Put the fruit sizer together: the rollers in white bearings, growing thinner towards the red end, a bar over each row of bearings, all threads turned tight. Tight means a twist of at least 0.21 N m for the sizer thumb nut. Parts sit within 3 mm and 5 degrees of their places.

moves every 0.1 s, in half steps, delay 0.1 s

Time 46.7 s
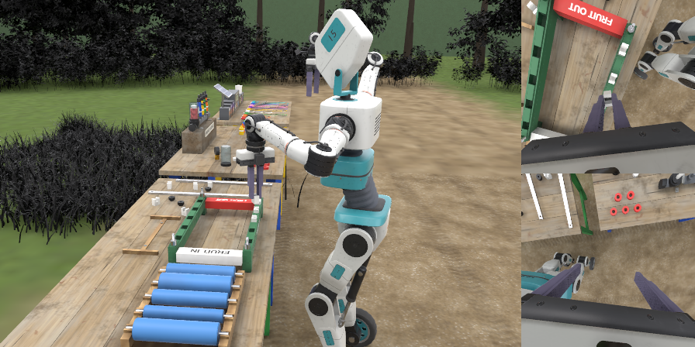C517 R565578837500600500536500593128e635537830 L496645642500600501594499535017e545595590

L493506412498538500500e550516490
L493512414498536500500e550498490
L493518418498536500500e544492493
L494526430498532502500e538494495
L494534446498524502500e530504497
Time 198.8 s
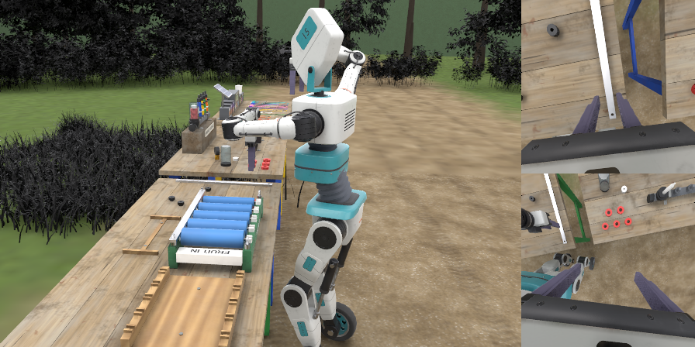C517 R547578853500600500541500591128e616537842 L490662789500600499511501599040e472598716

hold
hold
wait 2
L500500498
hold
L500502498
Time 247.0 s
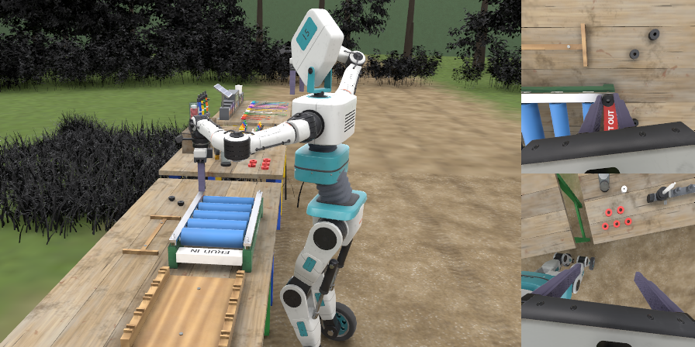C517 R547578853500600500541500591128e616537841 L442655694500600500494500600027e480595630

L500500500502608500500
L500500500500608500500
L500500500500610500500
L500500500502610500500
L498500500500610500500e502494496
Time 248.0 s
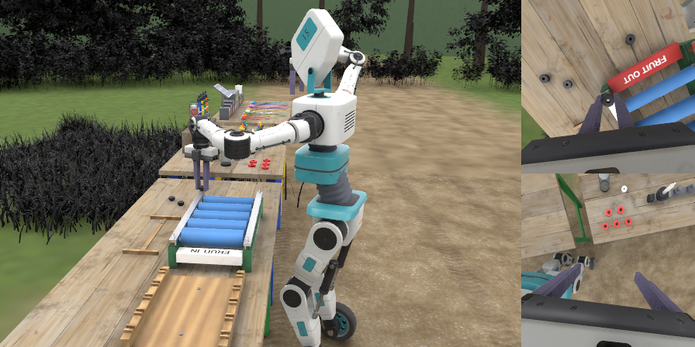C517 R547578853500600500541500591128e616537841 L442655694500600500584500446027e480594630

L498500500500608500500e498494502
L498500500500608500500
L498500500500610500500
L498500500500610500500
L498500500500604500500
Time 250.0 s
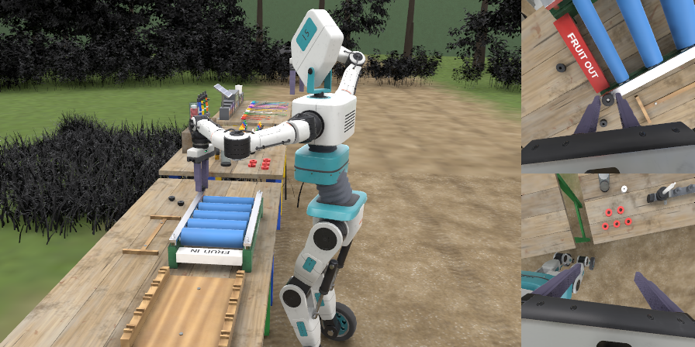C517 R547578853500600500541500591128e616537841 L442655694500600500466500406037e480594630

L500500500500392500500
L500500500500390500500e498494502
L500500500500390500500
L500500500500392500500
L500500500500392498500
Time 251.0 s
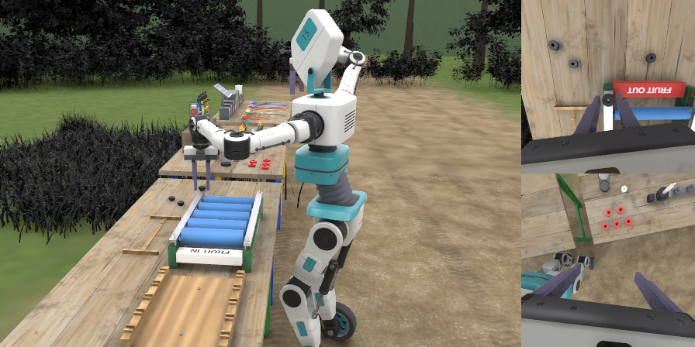C517 R547578853500600500541500591128e616537841 L442656694500600500599500516037e480595630

L500500500500390500500
L500500500500390500500
L500500500500392500500
L500500502500392500500e498496502
L500500502500390500500
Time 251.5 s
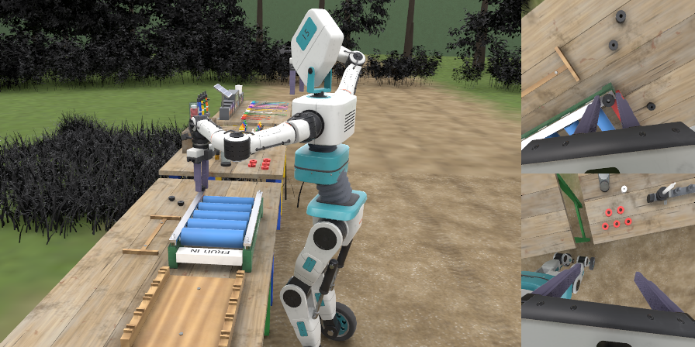C517 R547578853500600500541500591128e616537841 L442656694500600500535500594037e480595630

L500500500500390500500
L502500500500392500500
L500500500500392500500
L500500500500392500500
L500500500500390500500e502494496
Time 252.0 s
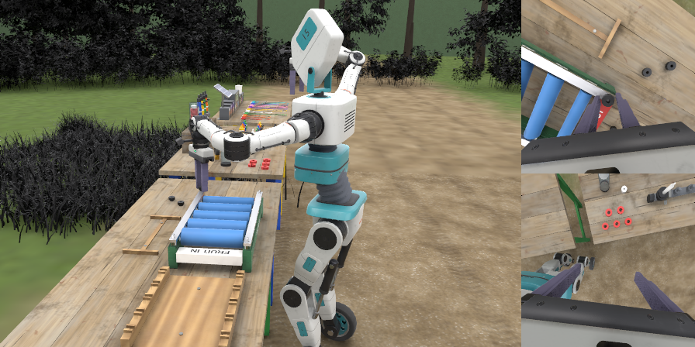C517 R547578853500600500541500591128e616537841 L442656694500600500437500577037e480595630

L500500500500390500500
L500500500500404500500
L500500500500424500500
L500500500500450500500
hold
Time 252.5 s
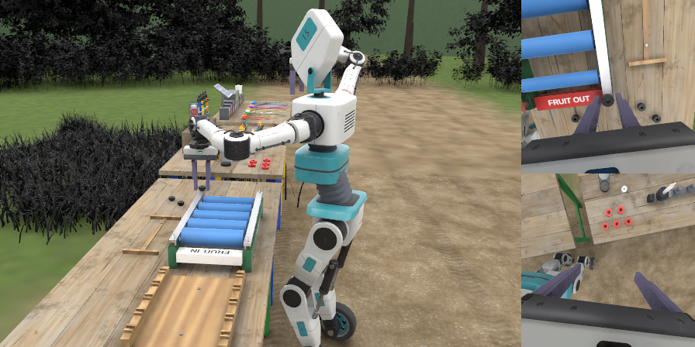C517 R547578853500600500541500591128e616537841 L442655694500600500400500501037e480595630

hold
L500500500500500500463
hold
hold
hold
hold
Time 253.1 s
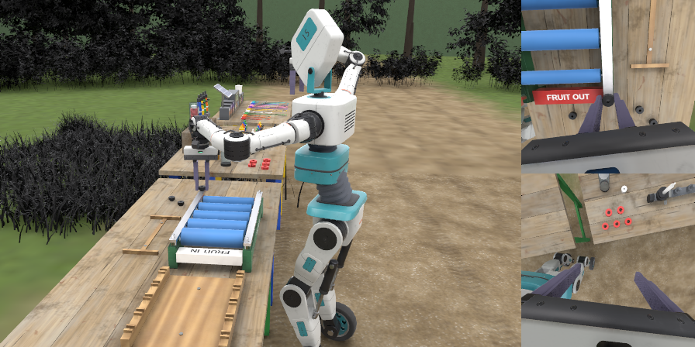C517 R547578853500600500541500591128e616537841 L442656694501600500400501496027e480595630

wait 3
L498500500500524502500
L498500500500552502500
L498500500500574500500
L498500500500590500500
L498500500502598500500
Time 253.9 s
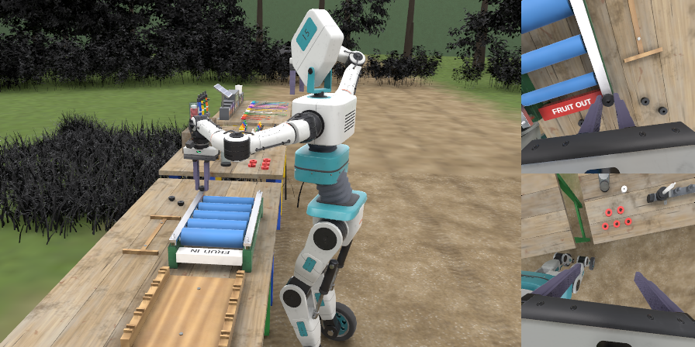C517 R547578853500600500541500591128e616537841 L442656694500600500405501531027e480595630

L498500500502598500500e502490496
L498500500500598500500
L498500500500598500500
L498500500502598500500
L498500500502600500500
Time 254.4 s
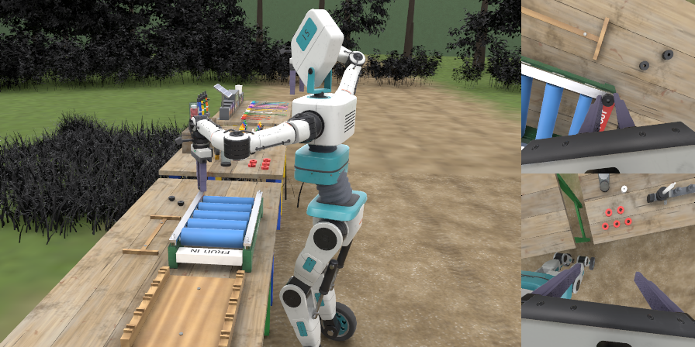C517 R547578853500600500541500591128e616537841 L442656694500600500469501595027e480594630

L498500500502600500500
L498500500502598502500
L498500500502598502500
L498500500502596500500
L498500500500580500500e498492502
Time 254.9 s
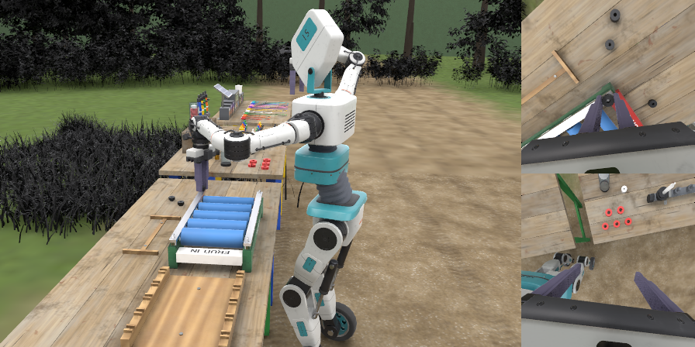C517 R547578853500600500541500591128e616537841 L442656694500600500551500586027e480595630

L498500500500564500500
L498500500500550500500
L498500500500540500500
L498500500500536500500
L498500500500536500500
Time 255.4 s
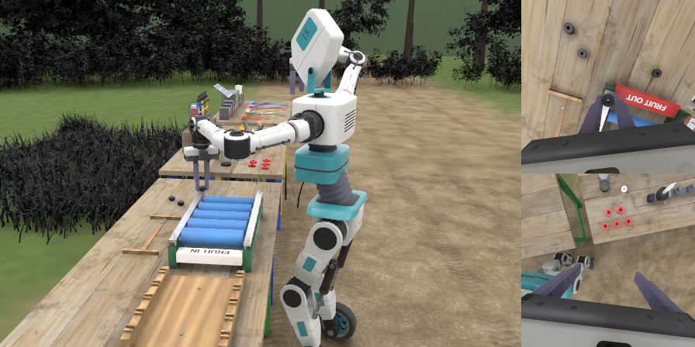C517 R547578853500600500541500591128e616537841 L442656694500600500594500534027e480594630

L498500500500536500500
L498500500500536500500
L498500500500536500500
L498500500500536500500
L498500500500534500500
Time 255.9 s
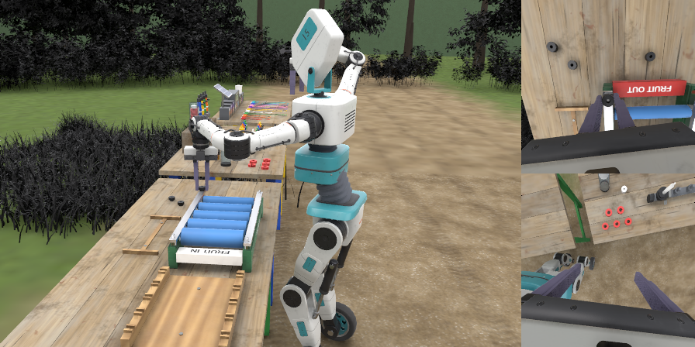C517 R547578853500600500541500591128e616537841 L442656694500600500600500503027e480594630

L498500500500534500500
L498500500500536500500
L498500500500538500500
L498500500500538500500
L498500500500536500500
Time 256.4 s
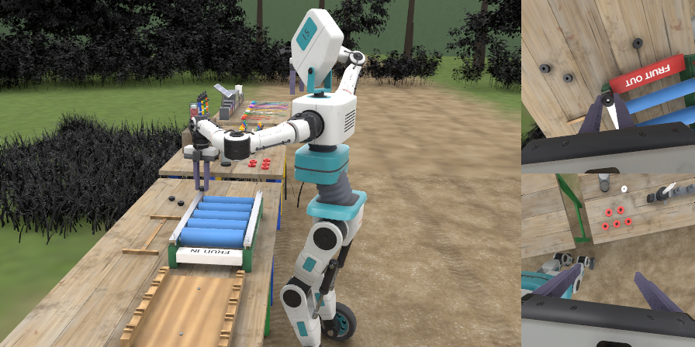C517 R547578853500600500541500591128e616537841 L442656694500600500594500466027e480595630

L498500500500536500500
L500500500500536500500
L500500502500528500500
L500500500500518500500
L500500500502514500500
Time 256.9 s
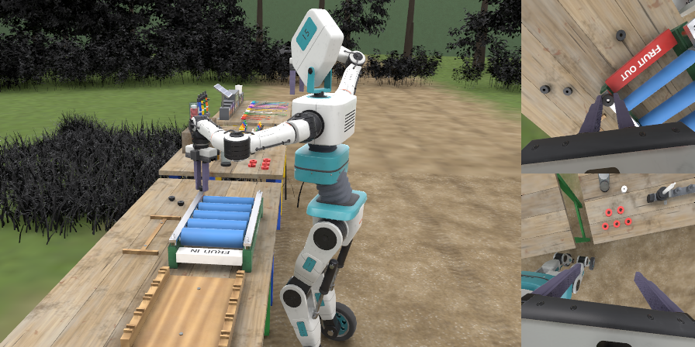C517 R547578853500600500541500591128e616537841 L442656694500600500579500439026e480595630

L500500500502512500500e500494500
L500500500500512500500
L500500500500514500500
L500500500500524500500
L500500500500532500500
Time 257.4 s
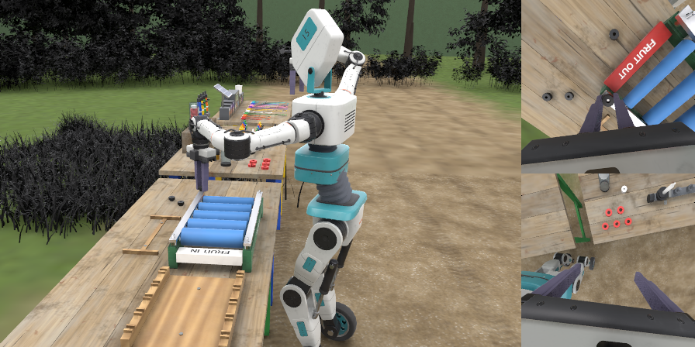C517 R547578853500600500541500591128e616537841 L442656694500600500571500430025e481594630

L500500500500528500500
L500500500500490500500
hold
hold
hold
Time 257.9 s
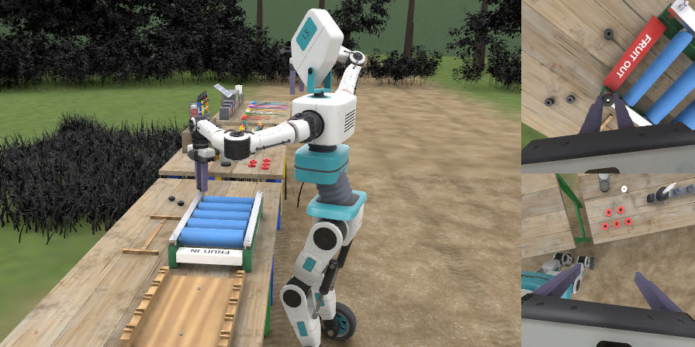C517 R547578853500600500541500591128e616537841 L442656694500600500566500424025e481594630

hold
L500500500500508500500
L500500500500518500500
L500500500500518500500
hold
hold
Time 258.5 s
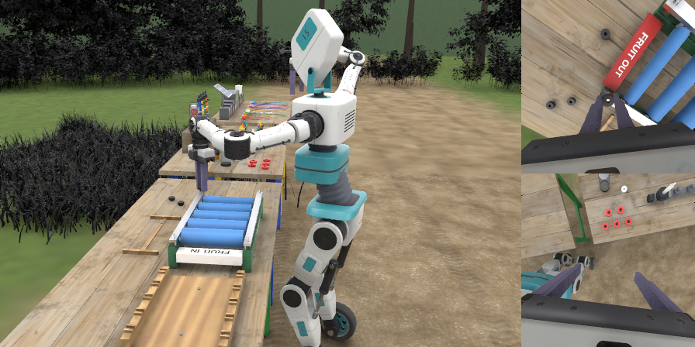C517 R547578853500600500541500591128e616537841 L442656694500600500560500420025e481594630

L500500500500504500514
hold
hold
hold
hold
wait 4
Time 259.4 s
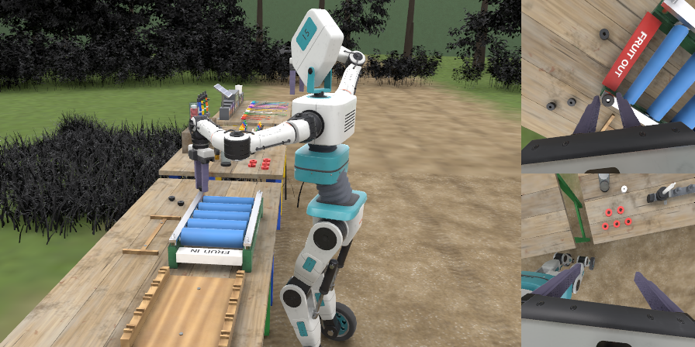C517 R547578853500600500541500591128e616537841 L442656694500600500559500419039e481594630

hold
L500496500
L500476500500498500500
L496454504500490500505
L485450517500466500500
L473460527500440500500
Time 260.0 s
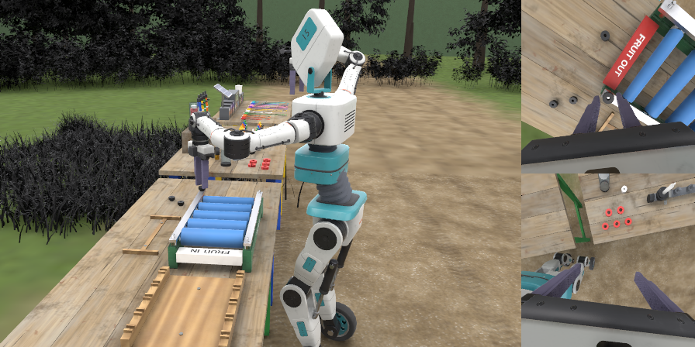C517 R547578853500600500541500591128e616537841 L442650694500600500561500421039e480593630

L465478531500428500500
L465492531498424500500e473492539
L465498533498422500500
L465500533500424500500
L465502533500424502500
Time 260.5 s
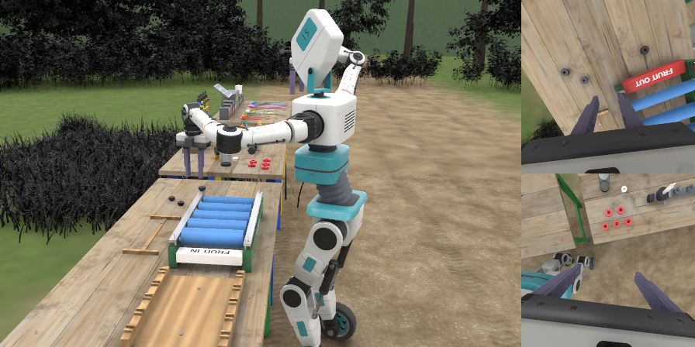C517 R547578853500600500541500591128e616537841 L433645703500600500597500476044e473592641

L465500533500424502500
L467500533500424500500
L465500531500422500500
L465502531500422502500
L465502533500424502500e487492540
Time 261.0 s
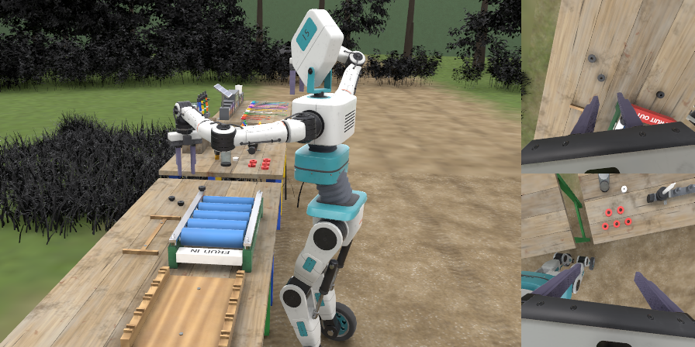C517 R547578853500600500541500591128e616537841 L423645712501600500588499548044e467592653

L465506533500424502500
L465510533500424502500
L465516533500424500500
L465520533500424500500
L467530533500424502500
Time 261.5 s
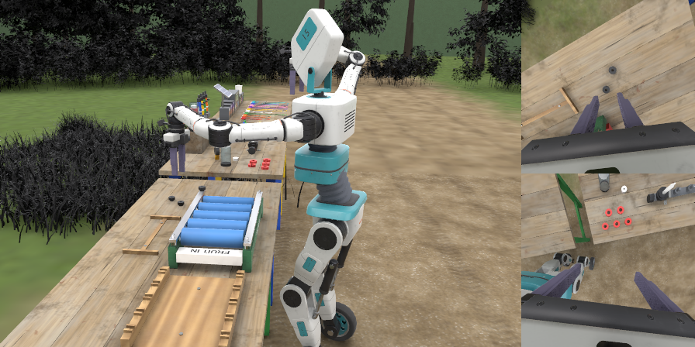C517 R547578853500600500541500591128e616537841 L414647721501600500533500594044e463592667

L467540531500424502500
L467560529500430502500
L471574527500438502500
L481576519500458502500
L490566508500478502500
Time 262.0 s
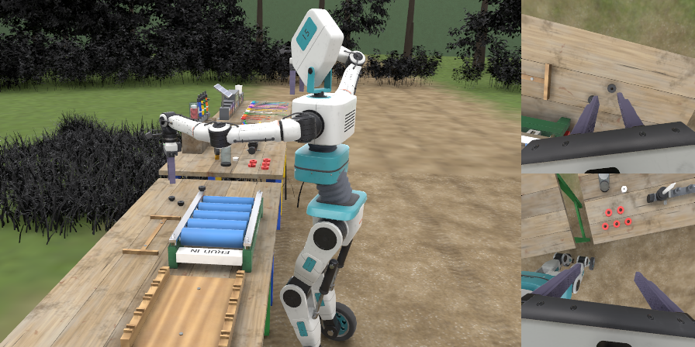C517 R547578853500600500541500591128e616537841 L406659729501600500471501596044e463597682

L496548502
L498530502502498502500e500506500
L498514502e498502498
L500504500500500500500
L500500500
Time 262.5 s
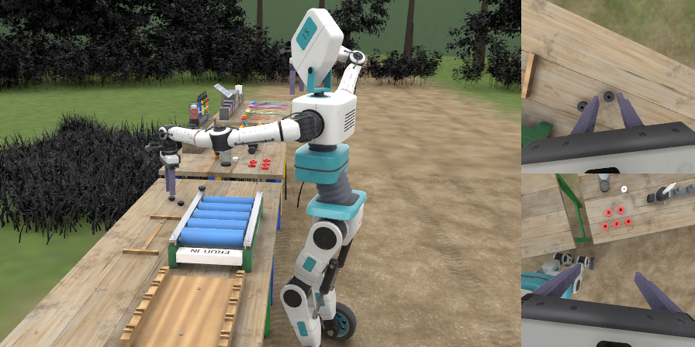C517 R547578853500600500541500591128e616537842 L403673731500600500456500590044e464602686

hold
hold
L502518502
L504536504
L502538502
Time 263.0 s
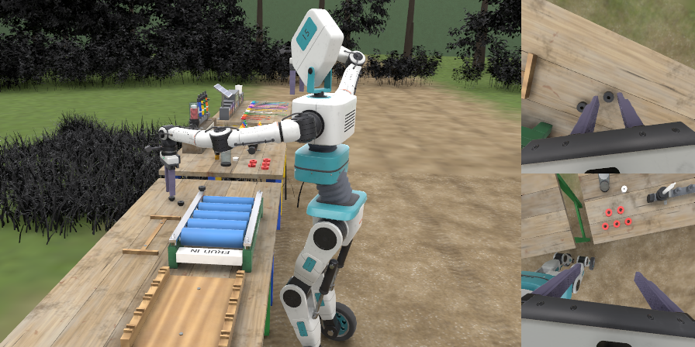C517 R547578853500600500541500591128e616537841 L404674731500600500456500590044e464602686

L500526500500500500460
L500514500500500500460
L500504500500500500460
L500500500500500500471
L500496500
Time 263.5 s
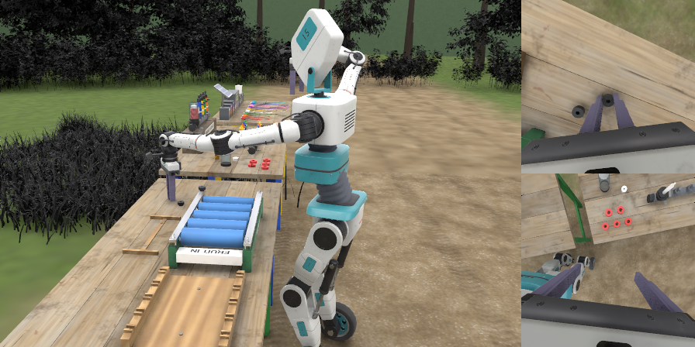C517 R547578853500600500541500591128e616537841 L404680731500600500456500590025e465605688

L500476500
L500452498
L500426496
L502408492500496500500e493454474
L505404476500488500500
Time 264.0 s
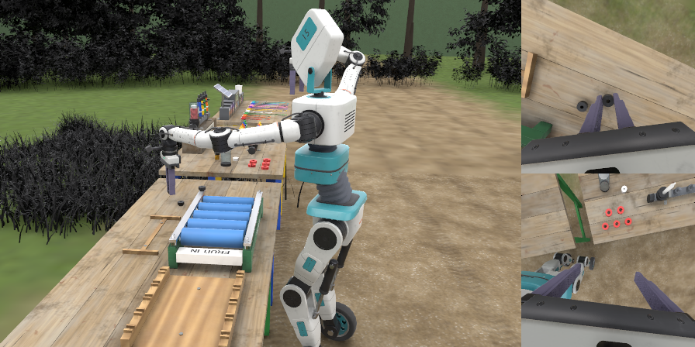C517 R547578853500600500541500591128e616537841 L404673731500600500456500590025e464601685

L511408460500482498500
L514424438500474498500
L515442421500464498500
L519464407500458498500
L521480401500456500500
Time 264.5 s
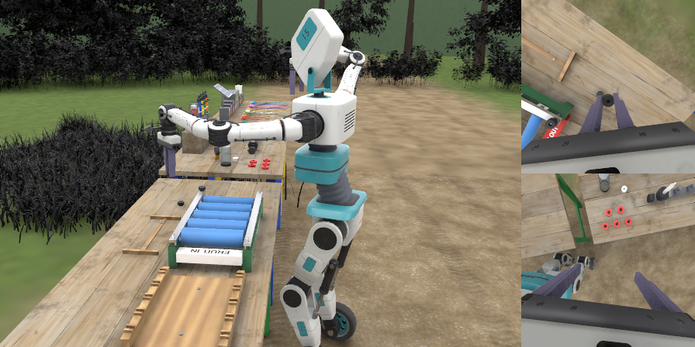C517 R547578853500600500541500591128e616537841 L407648717500600500438500578025e463592669

L521492399500456500500
L521498397500454498500
L521502397500454498500e533494421
L519500399500454498500e538494427
L519498399500454498500e540496433
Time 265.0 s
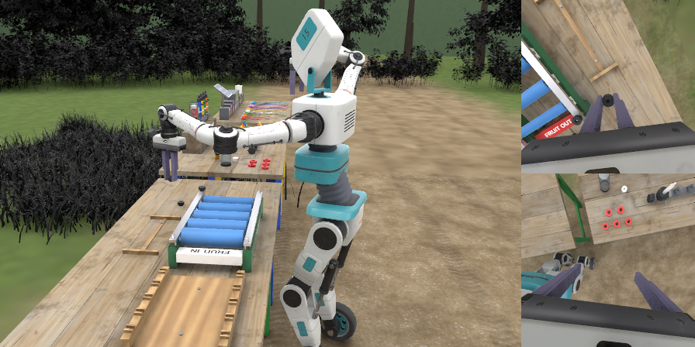C517 R547578853500600500541500591128e616537841 L412645689499600500410499544025e471593644

L521502397500456498500
L521500397500456500500
L521500397498454500500
L521500399498454500500
L519500399500454500500
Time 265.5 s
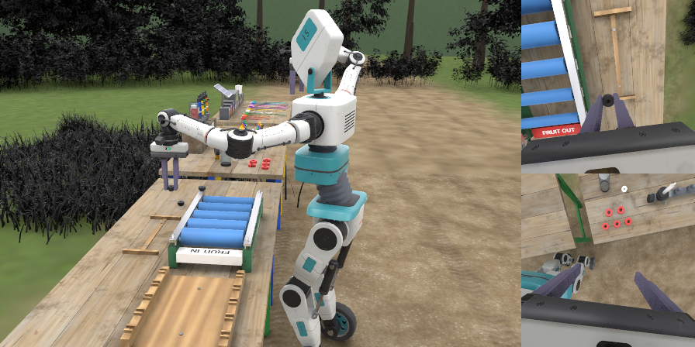C517 R547578853500600500541500591128e616538841 L418645660500600500400500502025e484592626

L519500399500456498500
L521500397500456498500
L521500397500454500500
L519500397498454500500
L519500397498454500500
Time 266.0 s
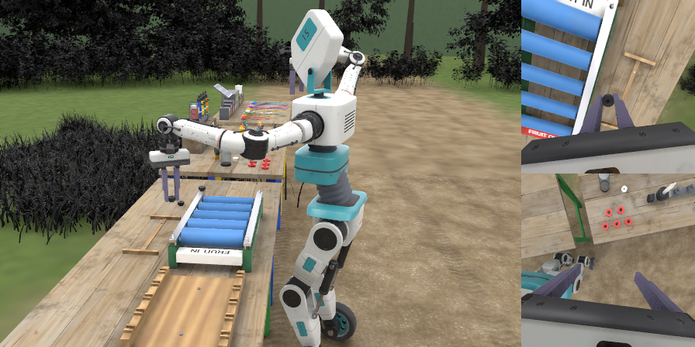C517 R547578853500600500541500591128e616538841 L424645632500600501409500458025e496590615

L521500397498454500500
L521500397498456500500
L519502399500456500500
L519504403500456502500
L517506407498458500500
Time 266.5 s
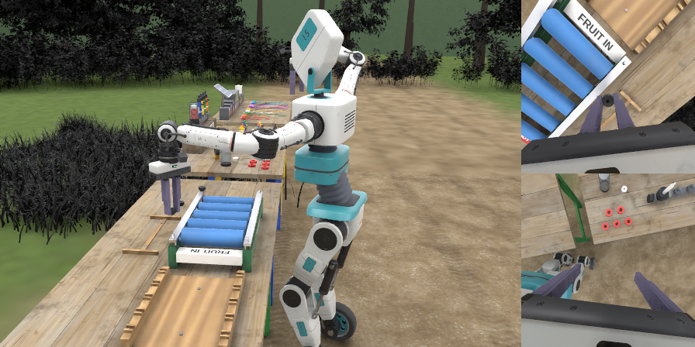C517 R547578853500600500541500591128e616538841 L429645604500600501436501424025e503588611

L515510421498466500500
L512516442498474500500
L507518462498484500500
L503516480498492500500
L502510492
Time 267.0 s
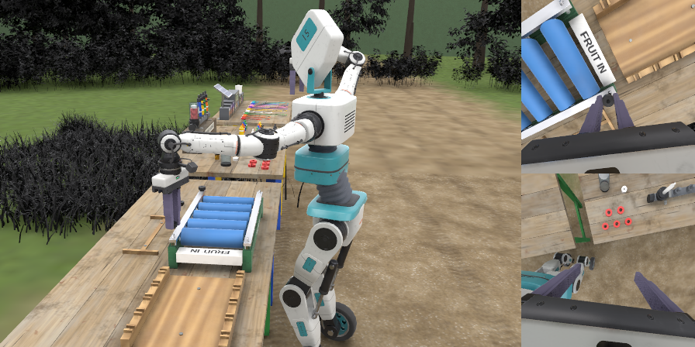C517 R547578853500600500541500591128e616538841 L433649585500600501461500408025e503588611

L500502498
hold
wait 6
L500502500
L500508500
L502512500
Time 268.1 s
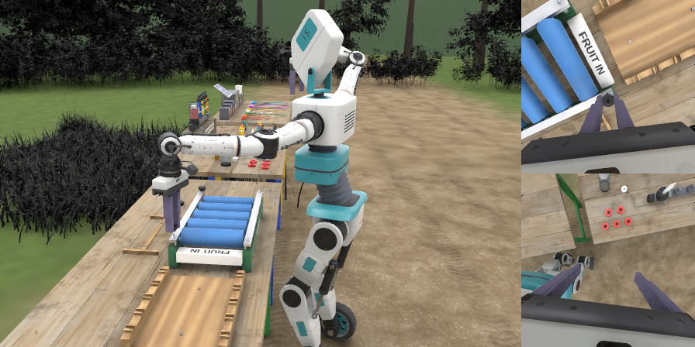C517 R547578853500600500541500591128e616538841 L433650584500600500462500408025e503589611

L502512500
L500510500
L500510500
L500512500
L500510500
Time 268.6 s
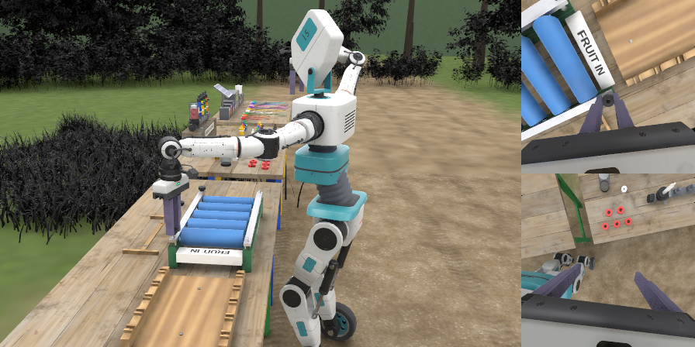C517 R547578853500600500541500591128e616538841 L433653584500600500462500408025e503589611

L500506500
hold
hold
L500502500500504500500
L500502500500524500500
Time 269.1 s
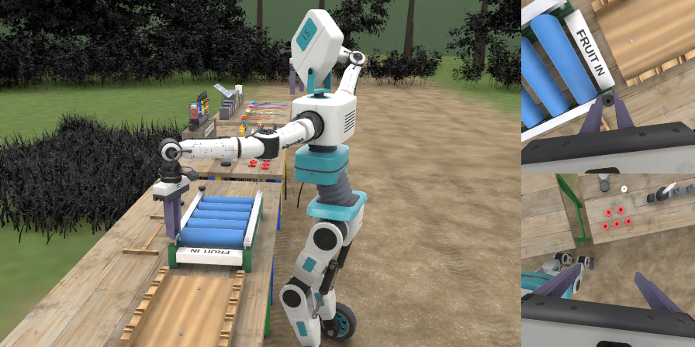C517 R547578853500600500541500591128e616538841 L433654583500600500462500408025e504589611

L500502500500550500500
L500502500500578500500
L500502502500596500500
L500502502500604500500
L500502502500606498500
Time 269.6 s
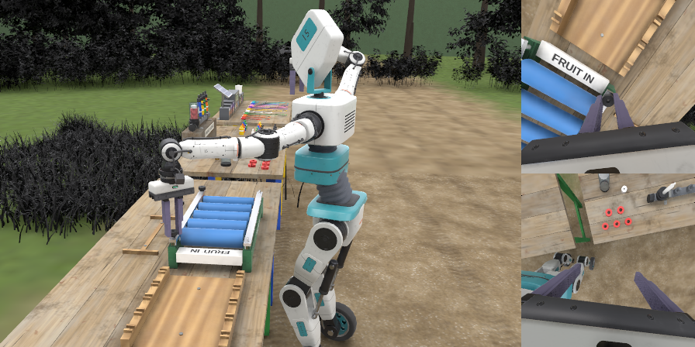C517 R547578853500600500541500591128e616538841 L433654583500600500414499449025e504589611

L500502502500606498500
L500502502500604500500
L502502502500604500500
L502502502500606498500
L502502502500606498500
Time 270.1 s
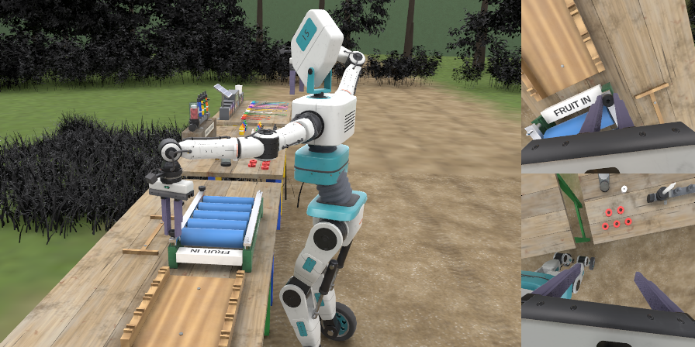C517 R546578853500600500541500591128e616538841 L433654583500600500411500545025e503589611

L502502502500604500500
L504502502500604500500
L504502502500606498500
L504502500500606498500
L504502500500604500500
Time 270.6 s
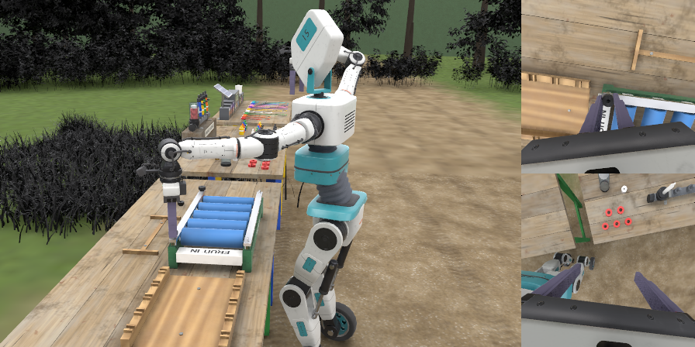C517 R547578853500600500541500591128e616538841 L433654584500600500490500599025e503589611

L504502500500604498500
L504504500500604498500
L504504500500604500500
L504504498500606500500
L504504498498606500500
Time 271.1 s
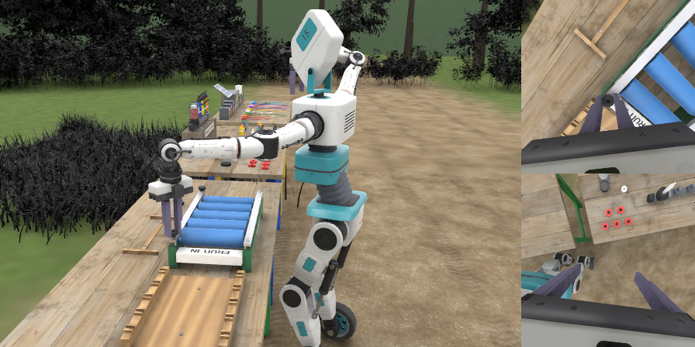C517 R547578853500600500541500591128e616538841 L433654584500600501578500563025e503589611

L502504498498604500500
L502504498500604500500
L502504498498606500500
L502504498498606500500
L502504498500600500500
